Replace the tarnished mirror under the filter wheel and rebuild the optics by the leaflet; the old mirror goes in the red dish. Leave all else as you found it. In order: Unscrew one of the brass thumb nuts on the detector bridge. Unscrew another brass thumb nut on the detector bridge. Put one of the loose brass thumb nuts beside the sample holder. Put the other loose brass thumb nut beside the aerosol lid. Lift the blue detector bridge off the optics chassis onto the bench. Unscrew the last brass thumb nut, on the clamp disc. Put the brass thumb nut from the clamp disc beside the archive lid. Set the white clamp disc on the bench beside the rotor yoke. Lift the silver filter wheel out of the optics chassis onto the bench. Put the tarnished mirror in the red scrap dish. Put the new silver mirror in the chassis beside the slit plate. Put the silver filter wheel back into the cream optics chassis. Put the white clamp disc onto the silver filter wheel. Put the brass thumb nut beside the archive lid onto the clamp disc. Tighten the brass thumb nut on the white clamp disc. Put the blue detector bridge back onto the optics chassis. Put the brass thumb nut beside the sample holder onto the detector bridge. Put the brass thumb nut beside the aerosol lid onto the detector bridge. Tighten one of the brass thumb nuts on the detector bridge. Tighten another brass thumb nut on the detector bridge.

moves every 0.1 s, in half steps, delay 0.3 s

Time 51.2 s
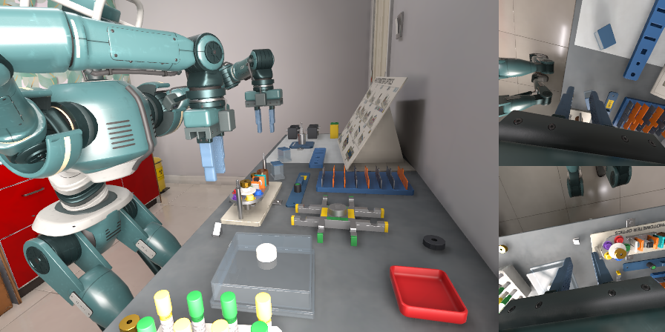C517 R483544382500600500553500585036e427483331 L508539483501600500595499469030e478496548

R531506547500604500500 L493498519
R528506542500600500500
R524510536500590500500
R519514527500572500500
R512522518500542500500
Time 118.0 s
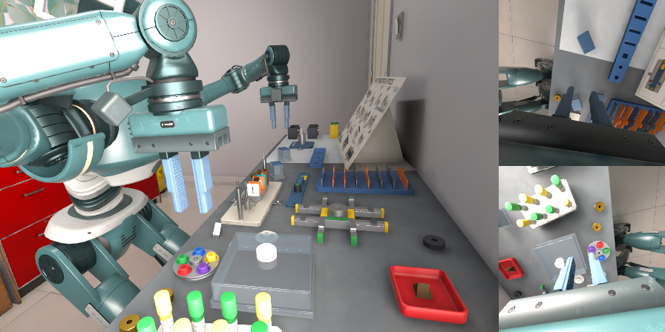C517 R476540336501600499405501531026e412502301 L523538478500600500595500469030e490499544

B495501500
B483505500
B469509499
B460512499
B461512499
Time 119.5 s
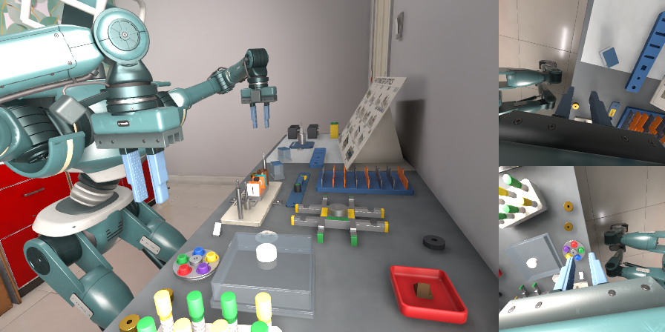C517 R461540346500600500405500531026e396502311 L508538488500600500595500469030e474499554

R517510528496600505500
R518510529495606507500e540478512
R518510531497608507500e536476512
R518508531498610506500e533480513
R518510531500610506500e530486512
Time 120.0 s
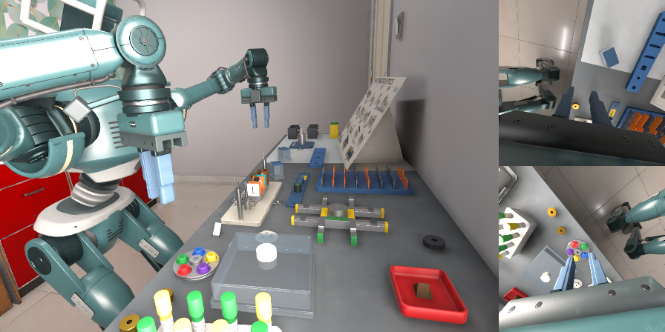C517 R464542352495600498452500588026e405498313 L508538488500600500595500469030e474499554

R517510533501608507500e526490510
R519508533503608508500e522486511
R519510533504610506500
R520510532505610504500
R518510529507610505500
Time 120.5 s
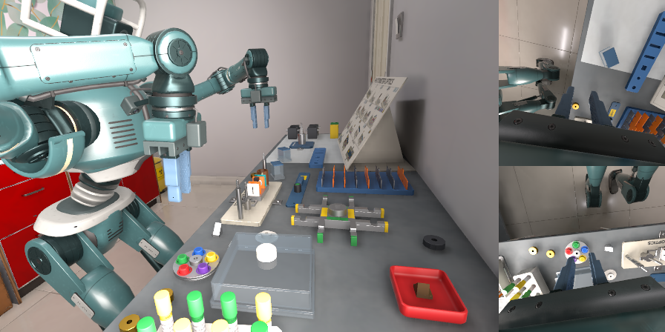C517 R469545361489599506548500588026e413494316 L508538488500600500595500469030e474499554

R518510525507608505500
R516510519506608502500e488494497
R515514517504602500500e486492498
R515530521504572500500
R518548525504538500500
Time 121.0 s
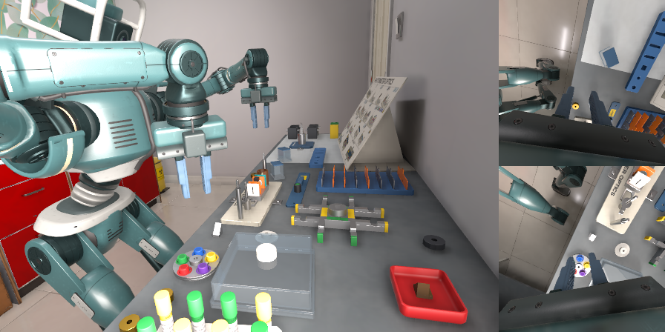C517 R474547367497599517599500516026e413493316 L508538488500600500595500469030e474499554

R514550519504516500500
R507540509
R501522503
hold
hold
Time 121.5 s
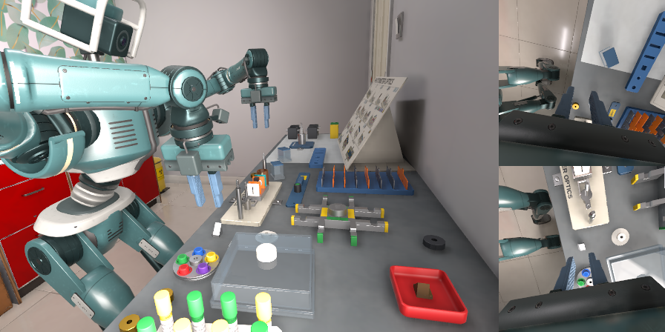C517 R478558372506598520595500470026e415495317 L508538488500600500595500469030e474499554

hold
R502514501
R503530503
R501542507
R503546510
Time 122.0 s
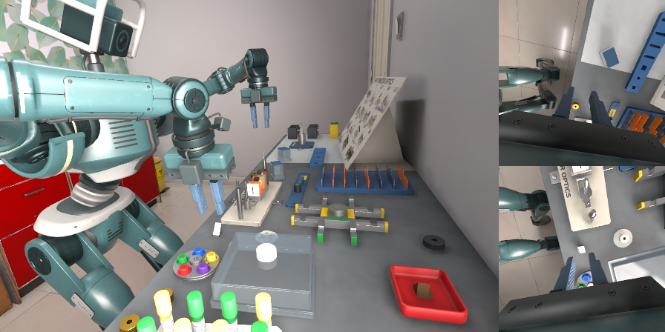C517 R478560372506598520596500471026e415495317 L508538488500600500595500469030e474499554

R503540510
R501530507
hold
R500504500
hold
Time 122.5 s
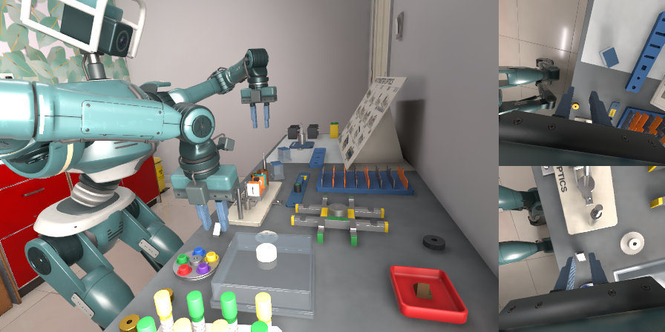C517 R479571375506598520596500471026e419499317 L508538488500600500595500469030e474499554

R500500500500500500497
R500500500500500500497
R500500500500500500497
R500500500500500500497
R500500500500500500497
R500500500500500500497
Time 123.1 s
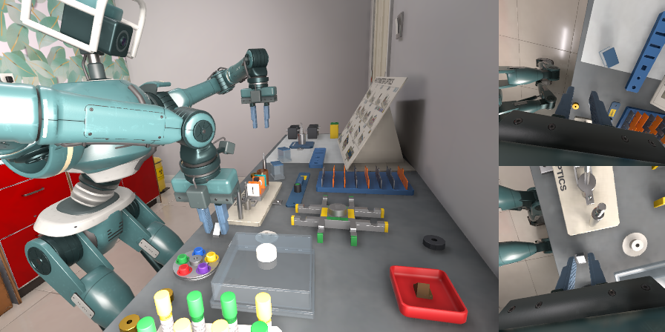C517 R479571375506598520596500471022e419499317 L508538488500600500595500469030e474499554

R500500500500500500497
R500500500500500500497
R500500500500500500497
R500500500500500500497
R500500500500500500497
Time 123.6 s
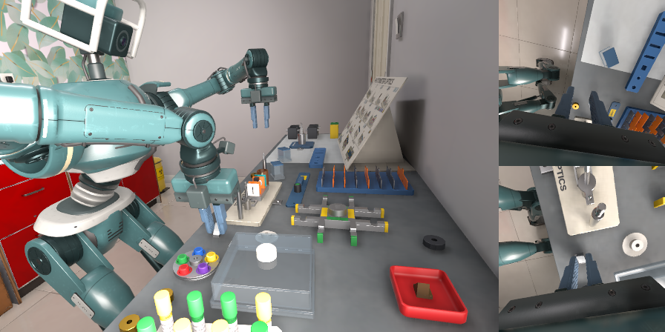C517 R479571375506598520596500471014e419499317 L508538488500600500595500469030e474499554

hold
R500500500500500500497
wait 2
R500484500
R500464500e493480501
R500438500
R501420503
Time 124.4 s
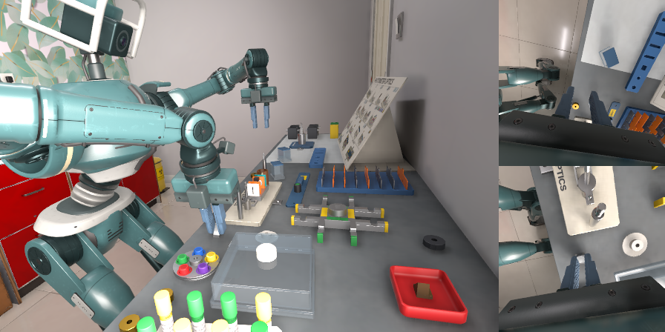C517 R479568375506598520596500471012e419499317 L508538488500600500595500469030e474499554

R507414514
R513420527500492500500
R512446529500456500500
R509472525500418500500
R508488523500400500500e548500526
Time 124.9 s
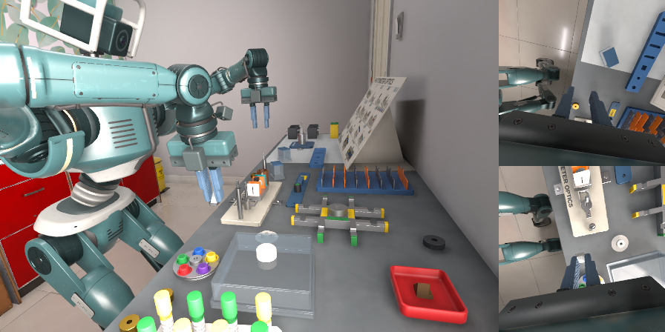C517 R481548378505598520597500476012e419491319 L508538488500600500595500469030e474499554

R508490523500396500500e551500529
R509492525501394498500e554502533
R513494527501392498500
R514498529498392499500
R517498533498394499500
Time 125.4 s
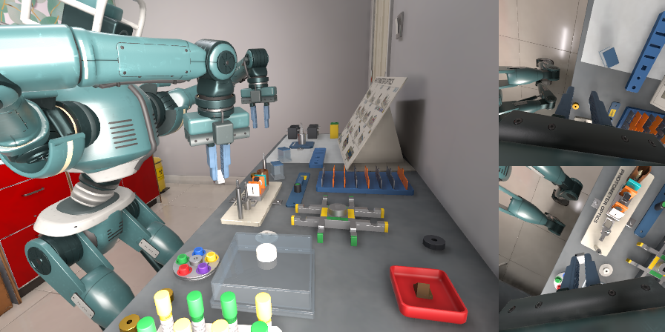C517 R483545385487598516578500563012e431491326 L508538488500600500595500469030e474499554

R519500533500394500500
R520500532501394498500
R520500532501394498500e541500549
R522500531500394500500e536498549
R522500531500394500500e531500545
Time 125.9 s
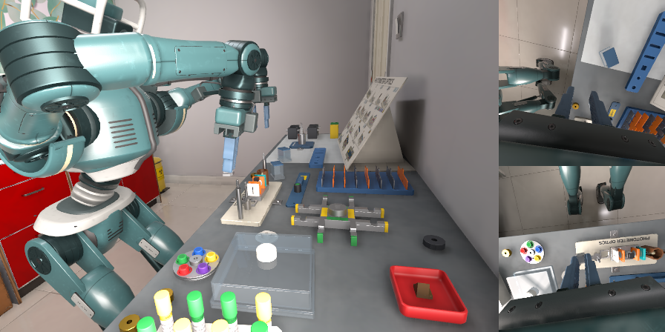C517 R488544393480598498491500600012e446493339 L508538488500600500595500469030e474499554

R522500531500394500500e521484543
R520502525501396498500e513482533
R518510520501402498500e511496522
R512536518500438500500e514516514
R510558517500476500500
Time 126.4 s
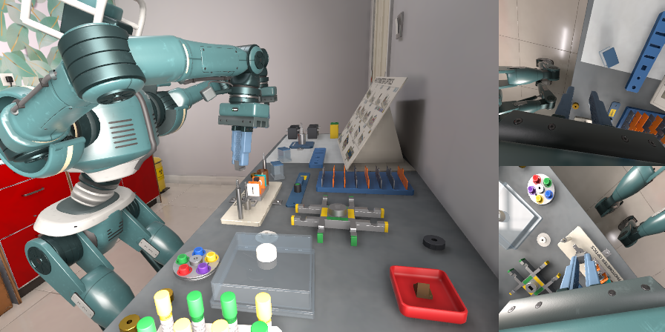C517 R494545401490598482413500549012e453490350 L508538488500600500595500469030e474499554

R506558511
R503542503
R500522500500500500500
hold
hold
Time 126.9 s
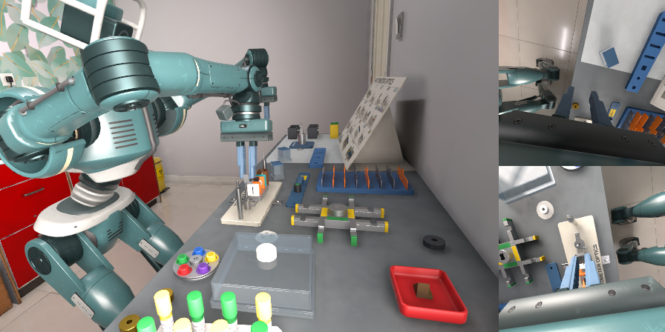C517 R495557403494598480405500531012e457496353 L508538488500600500595500469030e474499554

hold
R501506503
R500516504
R499530502
R500538500
R500536500
